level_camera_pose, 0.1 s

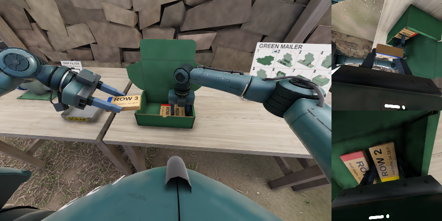R 69 406 386, 1 100 0, 100 -1 -6, 62. L -148 230 265, 81 58 7, -9 0 100, 54. Base. Head 4 45. Camera 1204, 0 71 70, 100 0 0
R517601347501600500600499494062 L463557316581558507491500600054 B500500500 E500500

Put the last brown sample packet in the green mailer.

R518599347501600500600499494069 L463557316581558507491500600051
